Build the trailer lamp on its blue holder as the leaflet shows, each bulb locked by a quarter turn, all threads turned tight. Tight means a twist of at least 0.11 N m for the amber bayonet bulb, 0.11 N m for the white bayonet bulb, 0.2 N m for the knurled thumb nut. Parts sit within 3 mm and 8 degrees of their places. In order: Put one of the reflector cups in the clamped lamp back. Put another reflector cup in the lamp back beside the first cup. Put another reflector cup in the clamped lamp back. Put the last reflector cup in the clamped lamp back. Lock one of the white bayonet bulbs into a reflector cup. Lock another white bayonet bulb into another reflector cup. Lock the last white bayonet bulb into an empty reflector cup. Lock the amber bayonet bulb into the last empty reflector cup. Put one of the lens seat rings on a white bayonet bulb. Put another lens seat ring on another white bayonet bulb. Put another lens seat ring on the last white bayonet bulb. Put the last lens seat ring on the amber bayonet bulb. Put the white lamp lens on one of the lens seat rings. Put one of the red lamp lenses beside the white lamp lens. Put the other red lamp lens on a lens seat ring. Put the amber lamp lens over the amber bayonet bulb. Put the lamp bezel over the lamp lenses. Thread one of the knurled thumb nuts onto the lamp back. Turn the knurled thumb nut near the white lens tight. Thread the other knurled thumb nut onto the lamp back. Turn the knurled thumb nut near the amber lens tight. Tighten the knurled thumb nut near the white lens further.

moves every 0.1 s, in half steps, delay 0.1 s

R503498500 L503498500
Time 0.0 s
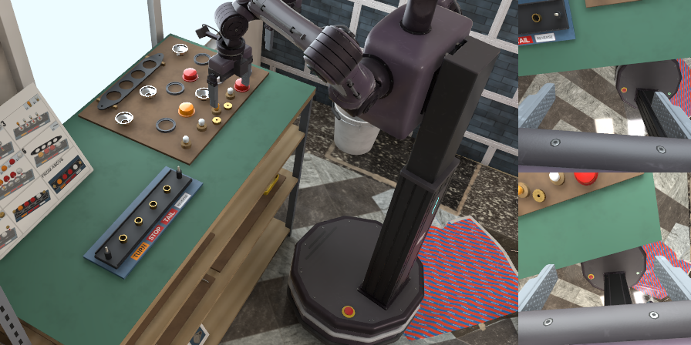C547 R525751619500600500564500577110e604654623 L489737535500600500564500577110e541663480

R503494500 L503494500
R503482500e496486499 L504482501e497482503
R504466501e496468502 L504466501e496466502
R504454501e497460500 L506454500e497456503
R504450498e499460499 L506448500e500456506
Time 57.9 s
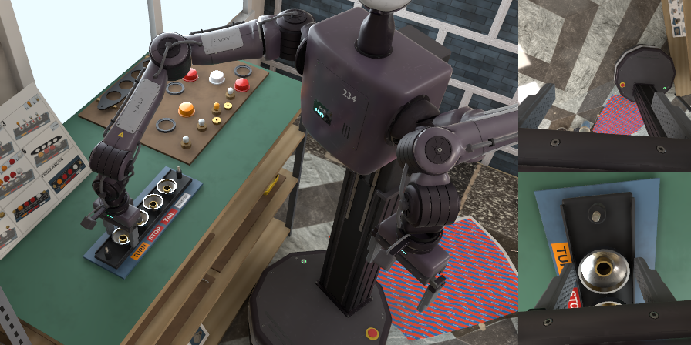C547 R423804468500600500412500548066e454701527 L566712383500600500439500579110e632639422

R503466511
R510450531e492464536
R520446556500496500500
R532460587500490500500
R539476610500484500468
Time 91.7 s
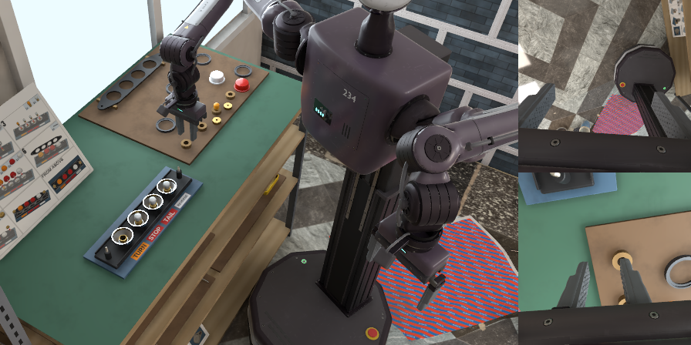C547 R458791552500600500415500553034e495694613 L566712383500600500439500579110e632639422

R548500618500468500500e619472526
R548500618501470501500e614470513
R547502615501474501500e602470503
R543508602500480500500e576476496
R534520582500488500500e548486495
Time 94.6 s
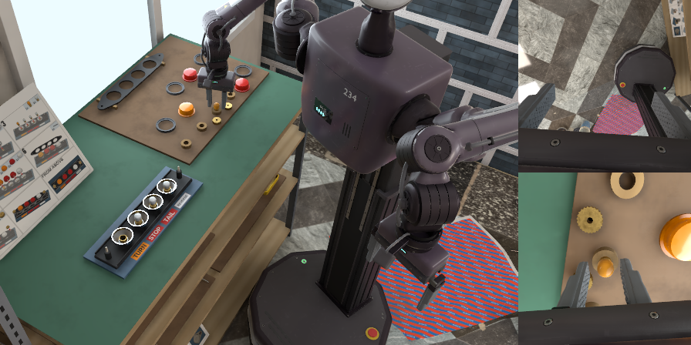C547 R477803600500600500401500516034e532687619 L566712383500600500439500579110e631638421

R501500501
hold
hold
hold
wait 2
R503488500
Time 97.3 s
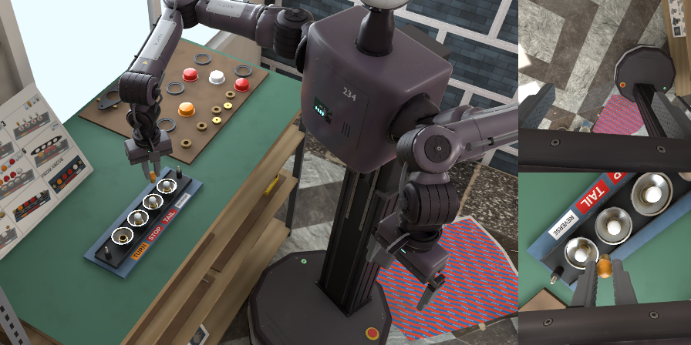C547 R437784502501600500411501454016e456695570 L566712383500600500439500579110e632638421

R454496386499482501500e484474365
R460508397499486501500
R467522414499490501500
R475536440
R487548467
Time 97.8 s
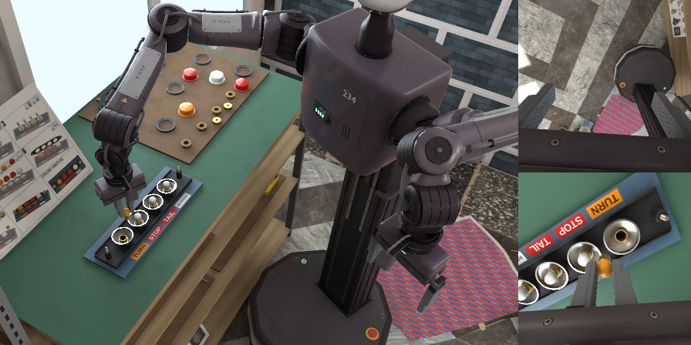C547 R425786472500600500420501441016e453690536 L566712383500600500439500579110e632639422

R495544488
R501532501
R502516504
R502504504
hold
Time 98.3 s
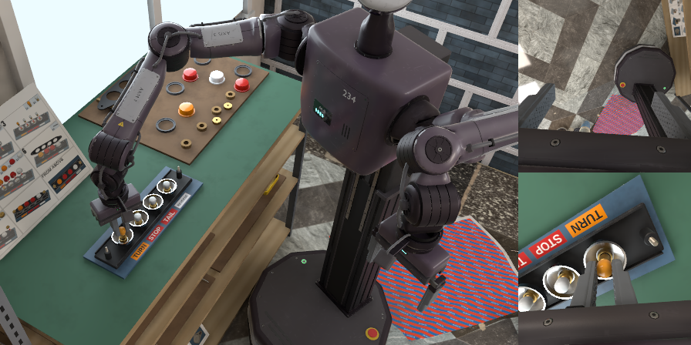C547 R423796468500600500420500440016e454696529 L566712383500600500439500579110e632639422

hold
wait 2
R502498504
R502498507
hold
hold
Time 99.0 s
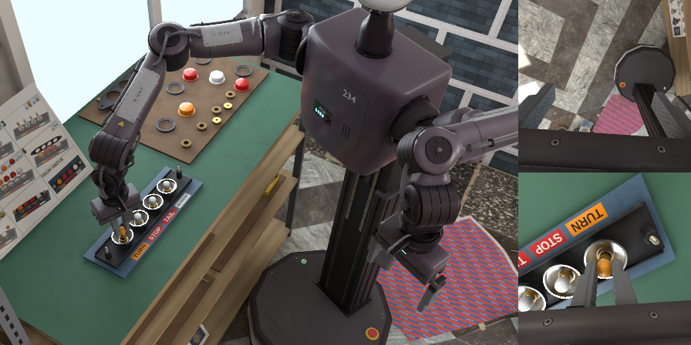C547 R423796468500600500420500441016e454696529 L566712383500600500439500579110e632639422

hold
R501500501
hold
R501502501
R500506503
R500510503
R503512503
R503510503
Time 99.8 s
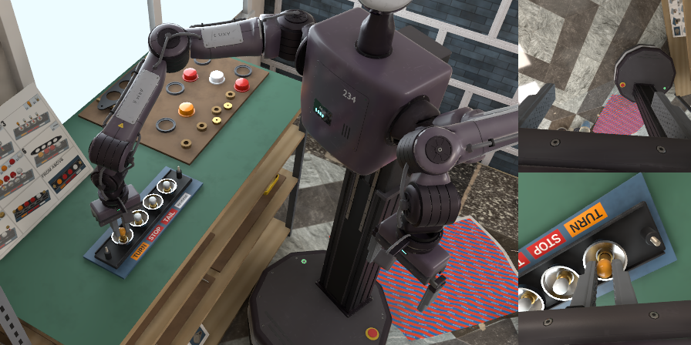C547 R423797468500600500420500441016e454697529 L566712383500600500439500579110e632639422

R501510501
R502508504
R502502504
hold
hold
R503500503500526500500
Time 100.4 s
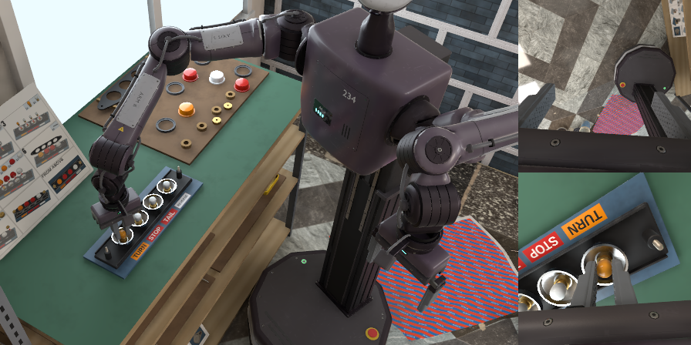C547 R423800468500600500420500441016e454698528 L566712383500600500439500579110e632639422

R503500503500558500500
R503500503500582500500
R502500504500600500500e501518496
R502500504500608500500
R502500504500608500500
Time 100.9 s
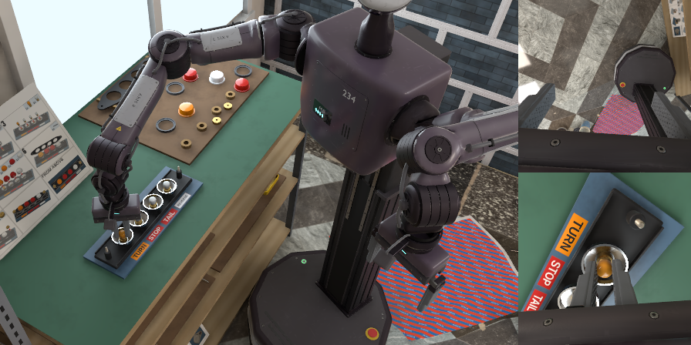C547 R423800468500600500400500496016e454702529 L566712383500600500439500579110e632639422

R502500504500604500500
R502500504500598500500e503516494
R502500504500580500500e501502490
R502500504500562500500
R502500504500546500500
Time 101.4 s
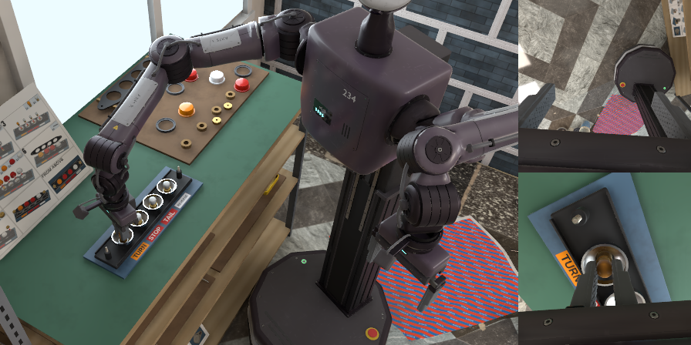C547 R423800468500600500437500578016e454706530 L566712383500600500439500579110e632639421

R500500503500530500500
R500500503500516500500
hold
hold
R500500503500502500511
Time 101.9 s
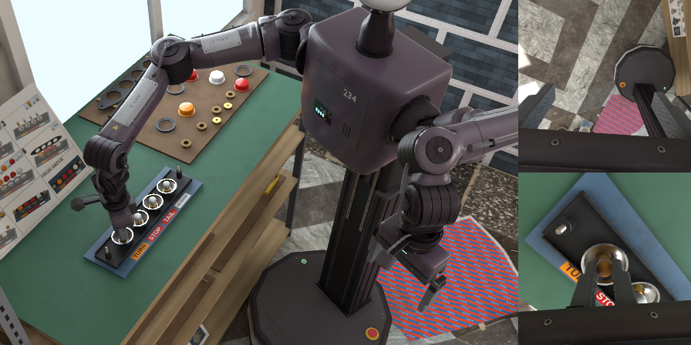C547 R423800468500600500458500591016e454707530 L566712383500600500439500579110e632639421

hold
hold
hold
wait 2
R501496501
R501486501e500486494
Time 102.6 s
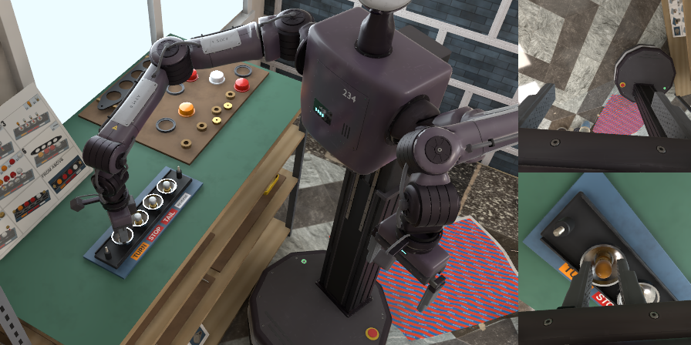C547 R423800468500600500459500591027e454707530 L566712383500600500439500579110e632639421

R503472505e496474499
R504462525500498500500e493464523
R507462552500496500540e492458551
R513476587500492500540e490468580
R518492615500486500540
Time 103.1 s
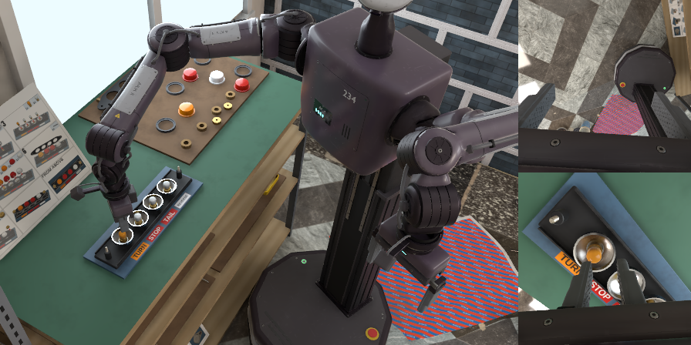C547 R423794471500600500458500591027e452699537 L566712383500600500439500579110e632639421

R517498628500482500540
R517498628500478500535
R517500625500476497500
R520500625500476497500
R520498625500474500500
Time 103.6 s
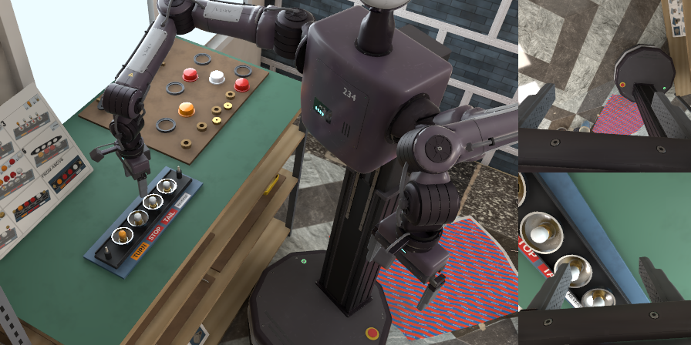C547 R428792507500600500442500581076e456696570 L566712383500600500439500579110e632638421

R518498626501474501500
R518500626500474500500
R520500625500474500500
R520498625501476499500
R518498624501476499500e577508564
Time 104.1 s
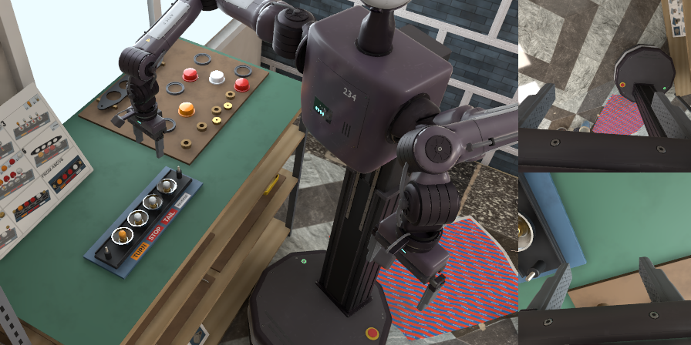C547 R432792542500600499423500564076e474696597 L566712383500600500439500579110e632638421

R518500624500478500500e581510556
R520502622501482501500e576510547
R517510607501488501500e561502533
R515524583500492500500e538502518
R507540546e506504503
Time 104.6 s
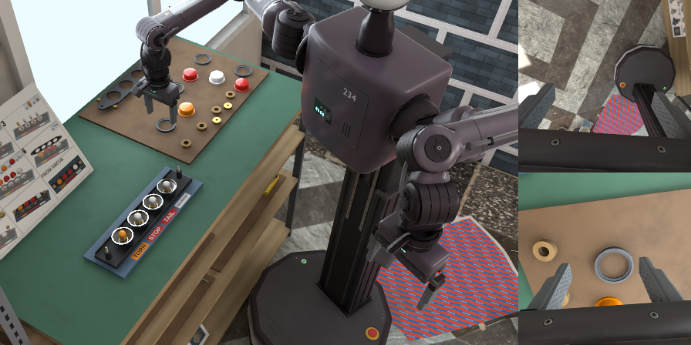C547 R436793573500600500413500550076e495698612 L566712383500600500439500579110e632639421

R502550513
R501542501
R501528499501500501500
R503514500
hold
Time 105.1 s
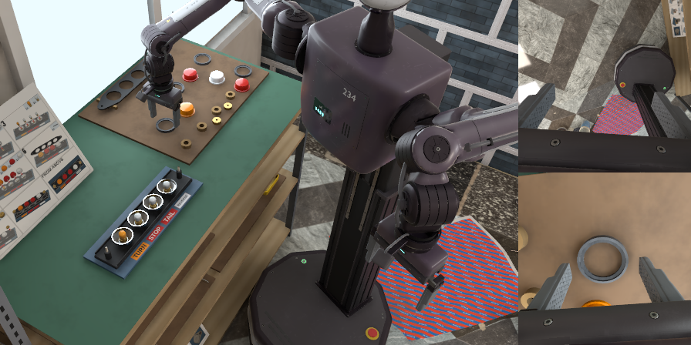C547 R437804581500600500412500548076e494698612 L565712383500600500439500579110e632639421

hold
hold
hold
hold
R503498497
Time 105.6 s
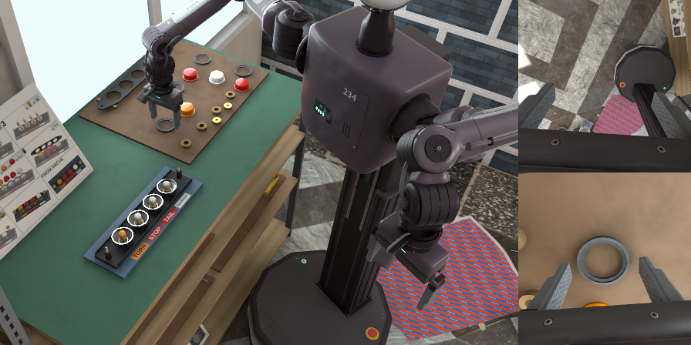C547 R437805582500600500412500548076e493698612 L566712383500600500439500579110e632639421

R503498494
hold
hold
hold
R503504500
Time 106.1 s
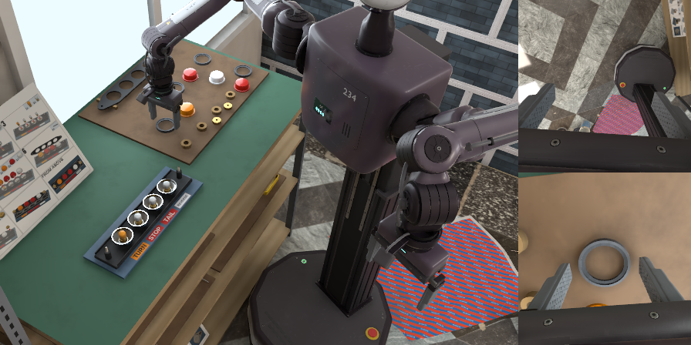C547 R437805581500600500412500547076e493698611 L566712383500600500439500579110e632639421

R503512500
R503514500
R503512500
hold
R501500501
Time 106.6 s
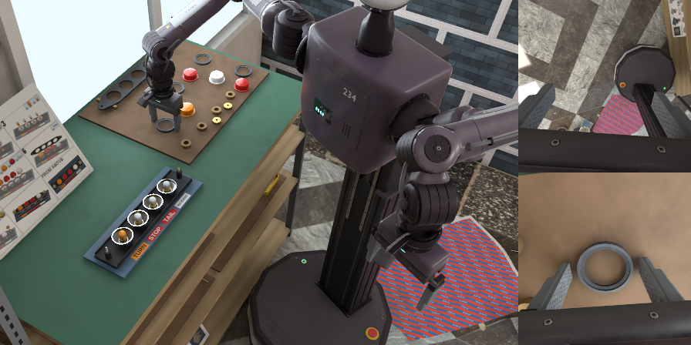C547 R438808581500600500412500548076e492698611 L566712383500600500439500579110e632639421

hold
R503498500500500500479
hold
hold
hold
hold
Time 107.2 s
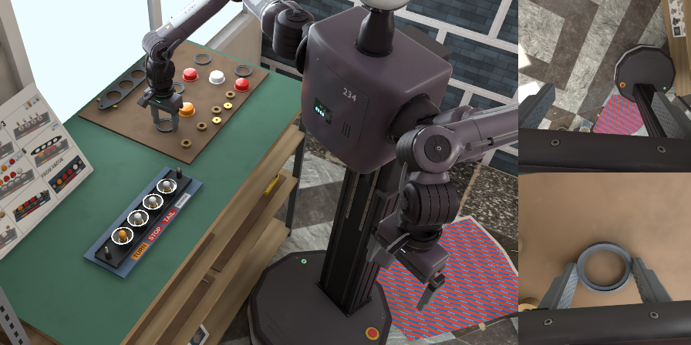C547 R437808581500600500412500547061e491698611 L566712383500600500439500579110e632639421

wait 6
R503498503
hold
R503498500
hold
R503496500
R503484500
R503468500
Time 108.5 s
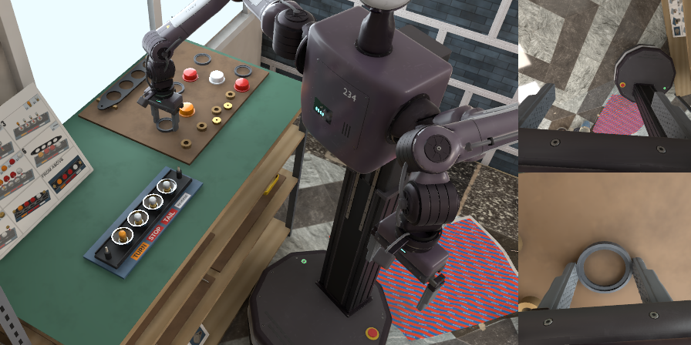C547 R438808581500600500412500548061e492698611 L566712383500600500439500579110e632639421

R503444500
R504426493
R506430463
R509444427501500499500
R513468396505500497500
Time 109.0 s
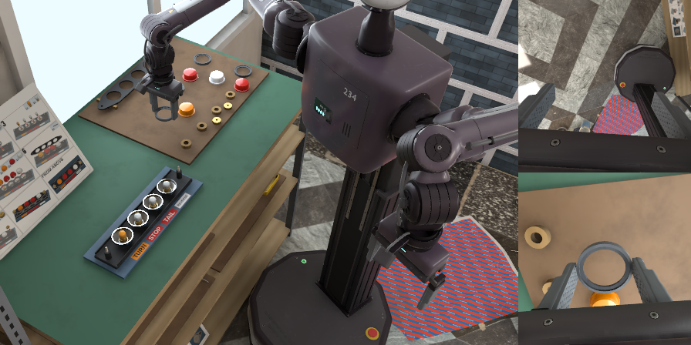C547 R438792575500600500412500548061e497697613 L566712384500600500439500579110e632639421

R516488374507500495500
R518498366508500494500
R518500366508500494500
R520498367508500497500
R520498370508500497500e407494388
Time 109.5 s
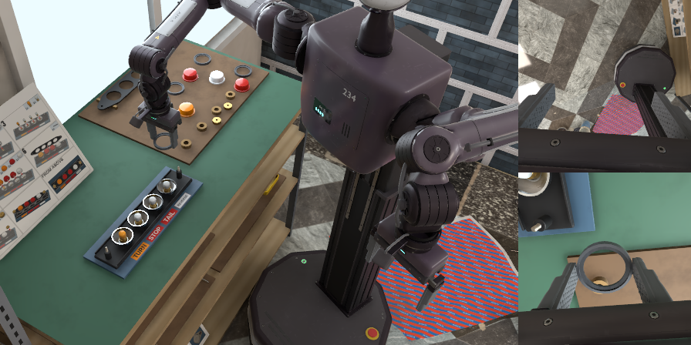C547 R442790544504600507412500548061e475696598 L566712383500600500439500579110e632639421

R520500376507500495500e421478378 Le498500496
R515504387504500496500e438468380 Le499502499
R510518423e464484409
R506534460500500500500e480500447
R504538487e490510472
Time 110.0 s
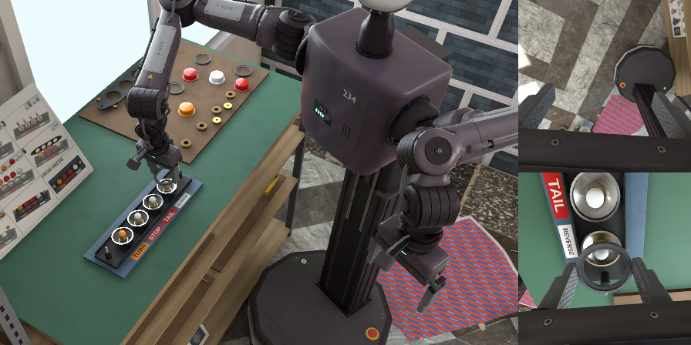C547 R446792512507599513412500548061e456692569 L566712383500600500439500579110e632639421

R501530501e496514486
R502518504
hold
R500498500
hold
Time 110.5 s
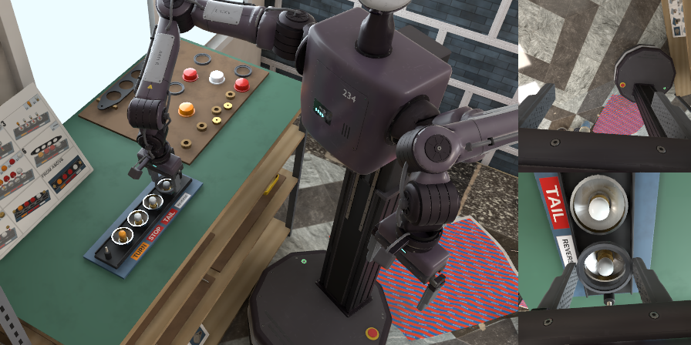C547 R446799511507599513412500548061e455694565 L566712383500600500439500579110e632639422

hold
R501502501
R500506503
R503506505
R506502508499500501500
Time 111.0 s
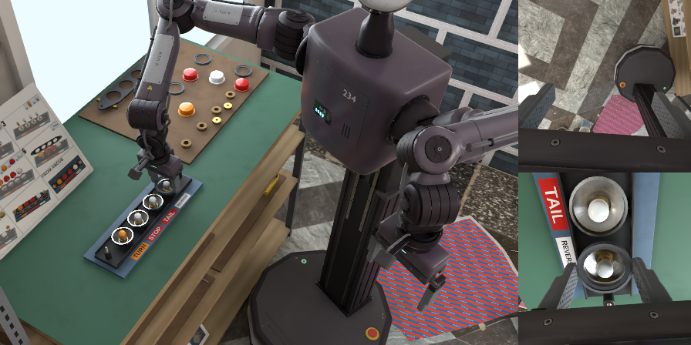C547 R446799511507599513412500548061e455694565 L566712383500600500439500579110e632639421

R506502508490500505500
R503504505484500509500
R501506501485500508500
R501504499489500506500
R500502497495500503500
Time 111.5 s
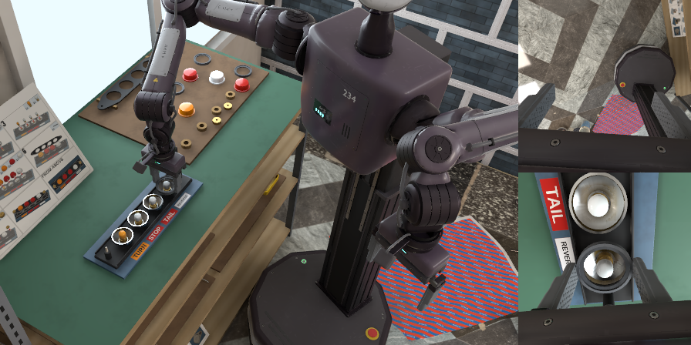C547 R446801512501600502412500548061e458695573 L566712383500600500439500579110e632639421

hold
hold
hold
R501498501499500501511
hold
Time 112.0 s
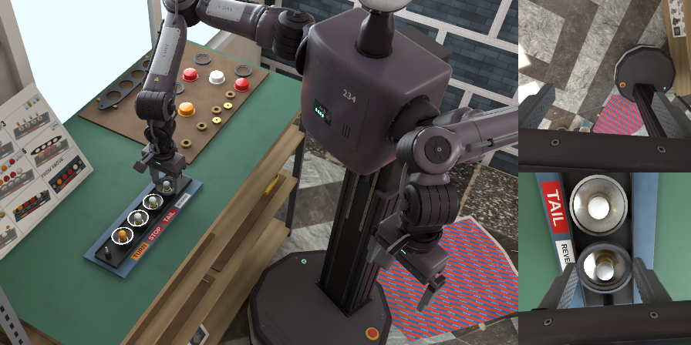C547 R446801511500600501412500548061e458696574 L566712383500600500439500579110e632639421

R501500501500500500500
hold
hold
hold
R503496503
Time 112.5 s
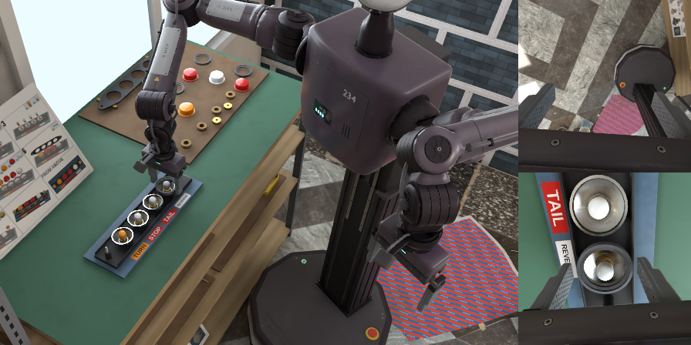C547 R446801511500600501412500548072e458696574 L566712383500600500439500579110e632639421

R503486503
R502472504
R501458520
R500448543
R499462577
